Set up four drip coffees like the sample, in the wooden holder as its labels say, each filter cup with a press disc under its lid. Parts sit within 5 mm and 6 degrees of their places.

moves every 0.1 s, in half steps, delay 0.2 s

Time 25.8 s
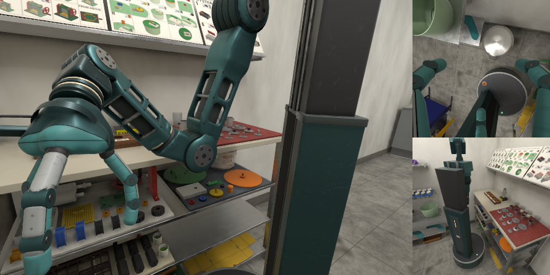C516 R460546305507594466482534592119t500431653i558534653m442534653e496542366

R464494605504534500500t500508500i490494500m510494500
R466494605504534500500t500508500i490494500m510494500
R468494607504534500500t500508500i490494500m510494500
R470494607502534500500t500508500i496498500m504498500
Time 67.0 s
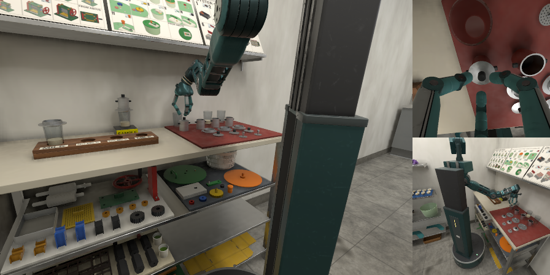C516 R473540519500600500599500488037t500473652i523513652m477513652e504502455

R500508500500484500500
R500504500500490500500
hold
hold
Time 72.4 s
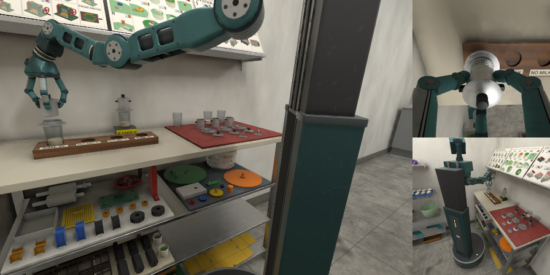C516 R363524428500600500600500502044t500470652i526515652m473516652e441483408

Ri484493494m515493494
Ri484493494m515493494
R502498502i484493494m515493495
Ri484493494m515493495
R500500502i484493494m515493495
Ri484493494m515493495
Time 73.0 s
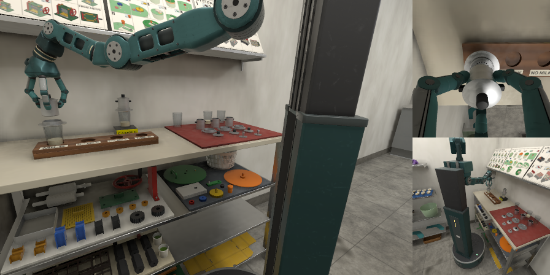C516 R363524428500600500600500502044t500470652i526515652m473516652e441483408

Ri484493494m515493495
R500506500i484493494m515493495
R500516500498500498500i484493494m515493494
R500524502498500496500i484493494m516493494
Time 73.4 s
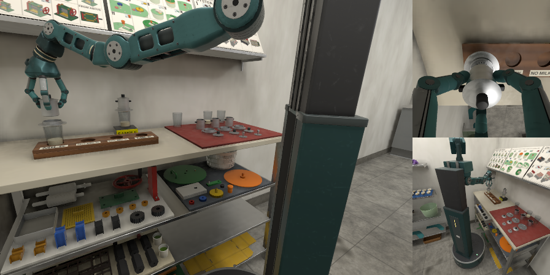C516 R363525429500600500600500502044t500470652i526515652m473516652e441483408

R498522502i484493494m516493494
R500520500i484493494m515494495
R500516500i484493494m515494495
R500512500t500505499i492496498m508497498
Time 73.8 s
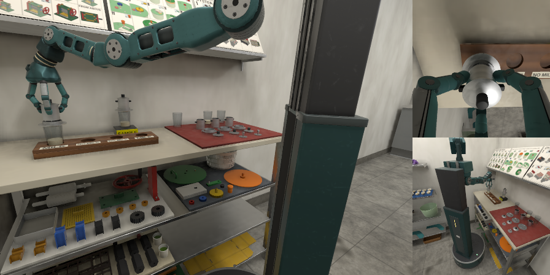C516 R363529429502600499600498502044t500470652i526515652m473516652e441481408

R500508500t500499500i499500500m501500500
Ri501500500m499500500
Rt500499500i501501500m499501500
Rt500498500i502501500m498501500
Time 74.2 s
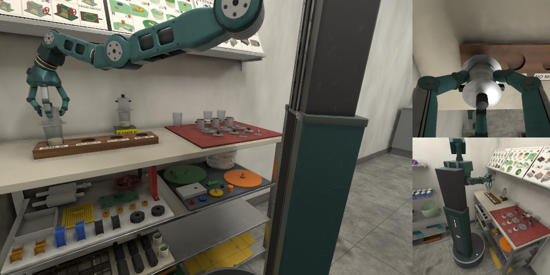C516 R363532429501600499600499502047t500469652i527516653m472516653e441483408

Rt500497500i502501500m498501500
Rt500491500i508505500m493504500
Rt500489500i510506499m492505499
hold
Rm496502500
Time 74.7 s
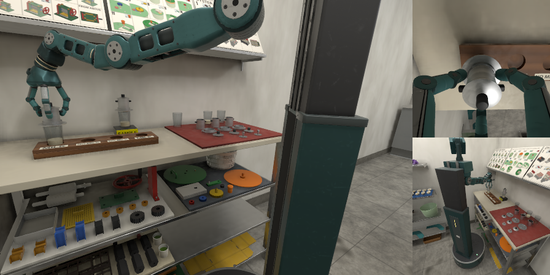C516 R363532429501600499600499502058t500463652i532519653m467519653e441483408

hold
hold
R500496500
R500484500
R500470500
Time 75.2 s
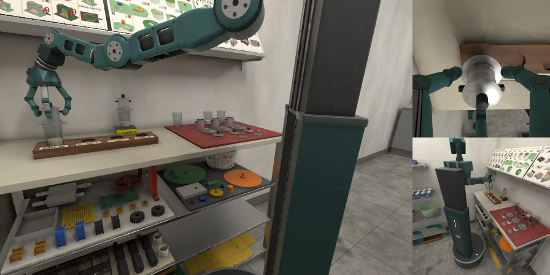C516 R363532429501600499600499502072t500456652i539522652m462522653e441483408

R502454500
R504442500
R518442510502502502500
R538448519502504504500t500501501i499499501m501499500
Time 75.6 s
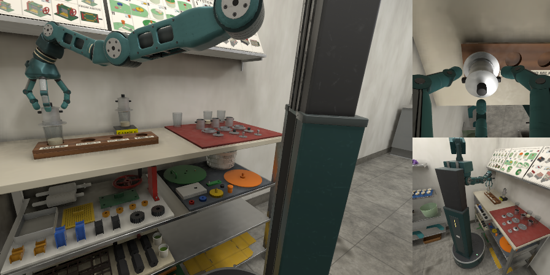C516 R363524429501600499600499502072t500456652i539522652m462522653e441481408

R565456533502508506500t500503500i496498500m504497499
R583456547504510508500t500501500i499499500m501499500
R593470554504512508500
R593484560502512508500t500499500
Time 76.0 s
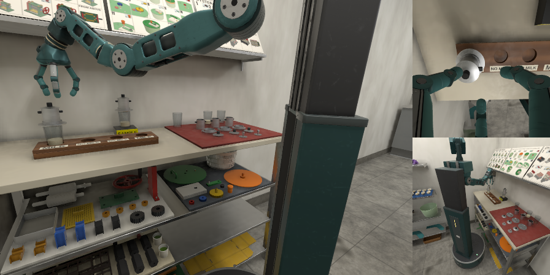C516 R373513434497600502600504497068t500458652i537521652m464521652e444487411

R593502564500512506500
R591516566500510506500
R589524568500510506500
R587528570500512506500
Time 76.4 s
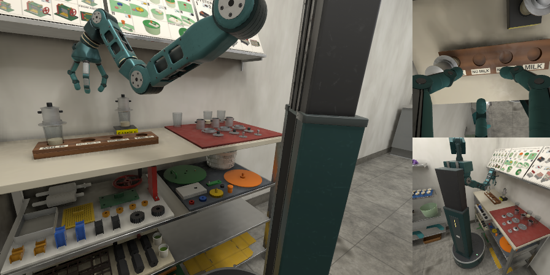C516 R392510447490599504599511489069t500457652i537522652m463521653e454501418

R585530570500512504500
R581530571500514504500
R579528575500516504500
R577526577500518504500
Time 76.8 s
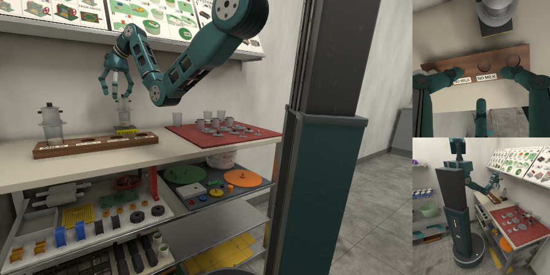C516 R411516462485599506597516480069t500457652i537522652m463521653e467511426

R575522579500518504500
R573520583500518504500
R570516585500518504500
R568516587500518504500
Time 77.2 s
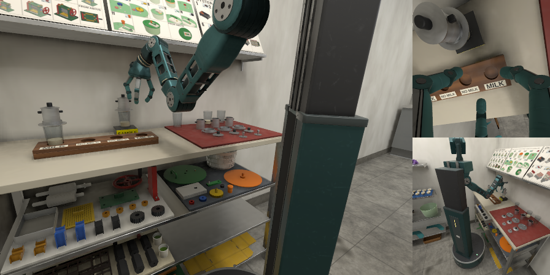C516 R427521480482598508593519468069t500457652i537522652m463521653e479516433

R564516591502516504500
R560518593502514504500
R556520595502510504500
R552522595502506504500
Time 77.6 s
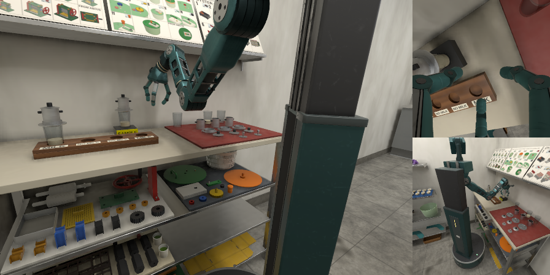C516 R442525499480598510587522457069t500457652i537522652m463521653e490516440

R550524597
R548524597502502502500
R544522593504500502500
R542520587
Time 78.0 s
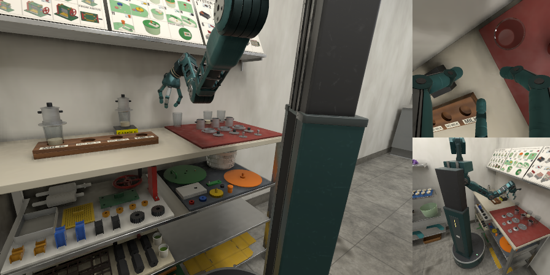C516 R454531523478597511585524453069t500457652i537522652m463521653e499507451

R531516567502500502500
R519508544
R508504520
R502500506
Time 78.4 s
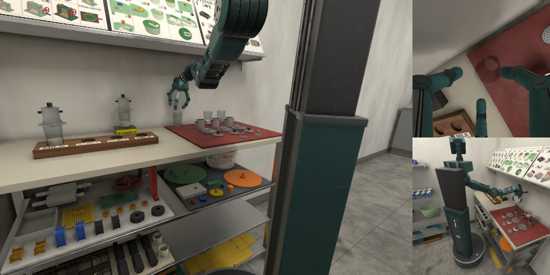C516 R461534537477597511585525453069t500457652i537522652m463521653e503496458

hold
hold
hold
R498524498
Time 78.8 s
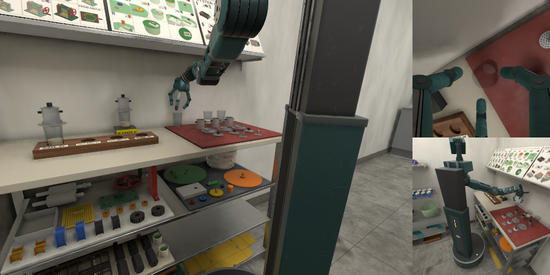C516 R462534538477597512585526453069t500457652i537522652m463521653e503492459

R498548498
R498556498
R500550500t500503500i498499500m503499500
R500536500t500505500i496498500m504497500
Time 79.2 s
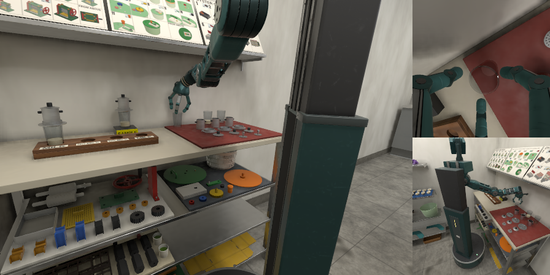C516 R462541538477597512585526453069t500457652i537522652m463521653e503494459

R500520500
R500508500t500505500i496498500m505497500
R500504500t500505500i496498500m505497500
R500502500t500505500i496498500
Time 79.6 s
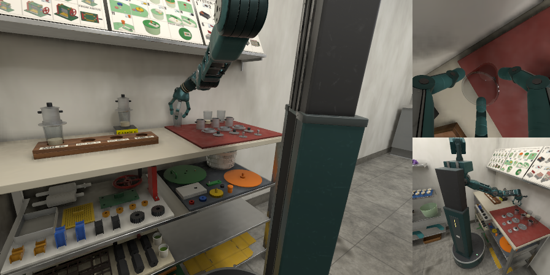C516 R461548538477597512585526453061t500462652i534520652m467519653e503494458

Rt500505500i496498500m505497500
Rt500499500i496498500m500500499
Rt500503499i497498499m504498498
Rt500507498i492495498m510494497
Rt500512496i487493495m515491495
R500500498t500512496i486492495m515491495
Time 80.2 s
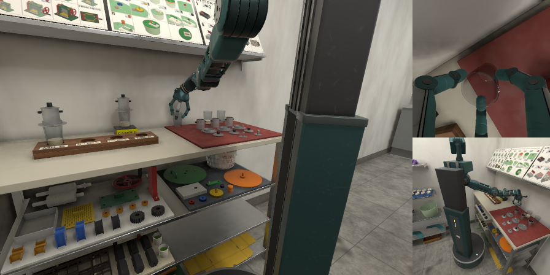C516 R461548538477597512585526453053t500465652i530518652m470517652e503494458

R498500498
R498500498
hold
hold
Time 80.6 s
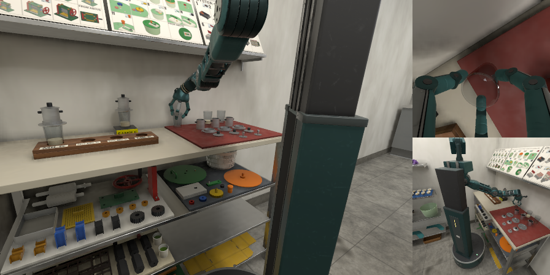C516 R461548538477597512585526453051t500467652i530517652m471517652e503495458

R500486498
R496474492500498500500
R486466474500496500500
R473466452500494500500
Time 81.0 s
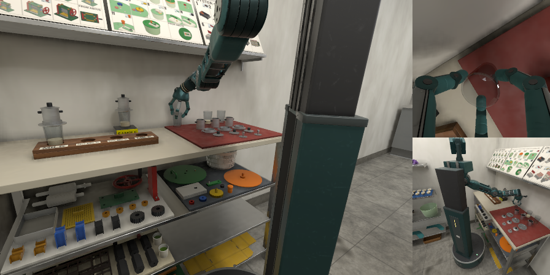C516 R461547538477597512585526453051t500467652i530517652m471517652e503495458

R469476445500492500500
R469484443500492500500
R467486439500492500500
R459486431500490500500
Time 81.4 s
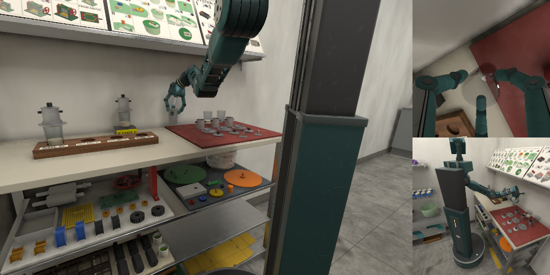C516 R456541528477597512587526458051t500467652i530517652m471517652e501504453

R453486421498488500500
R444486409498486500500
R440486405500486500500
R438486405500486500500
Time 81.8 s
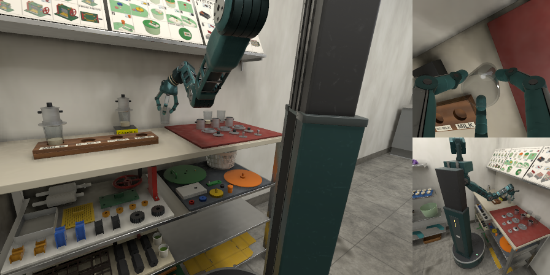C516 R446538512476597510590526465051t500467652i530517652m471517652e497514445

R436488407498486500500
R436490409498486500500
R434492411498486500500
R432494411498486500500
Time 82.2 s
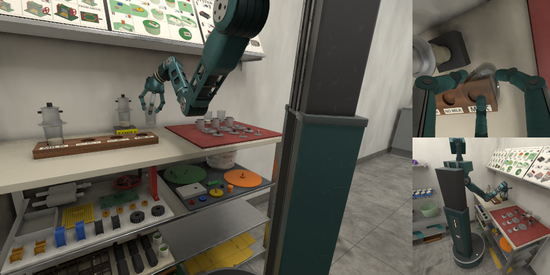C516 R433535491475597508593526474051t500467652i530517652m471517652e491520436

R428494413500486500500
R428496413500486500500
R426500415498486500500
R425502417498486502500
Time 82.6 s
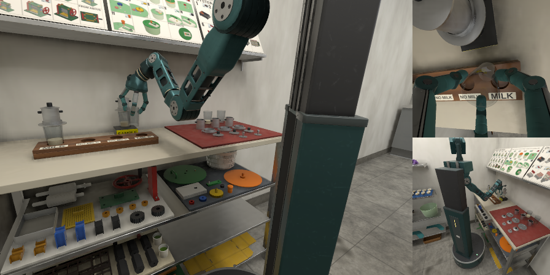C516 R418534472475597505595526484051t500467652i530517652m471517652e483523427

R421504421500486502500
R421506423500486500500
R421508429500486500500
R425512437500488502500
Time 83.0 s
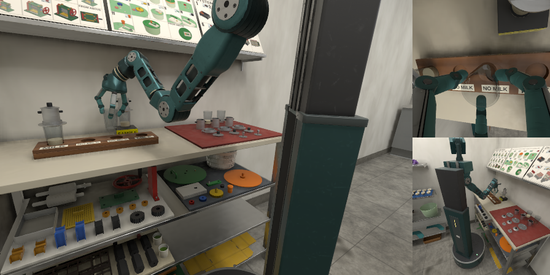C516 R401535454474597502596526494051t500467652i530517652m471517652e475523420

R443510455500492502500
R464506473500494500500
R484500488
R496498496
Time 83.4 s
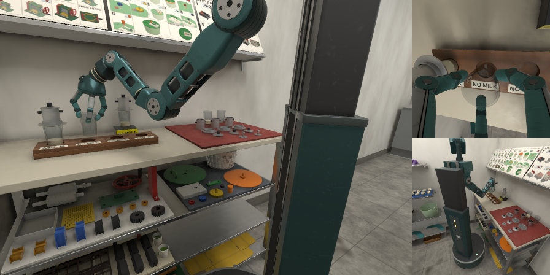C516 R387537442475597500597525501051t500467652i530517652m471517652e467520414

R502498500500500502500
hold
R500502502
R500514502500500498500
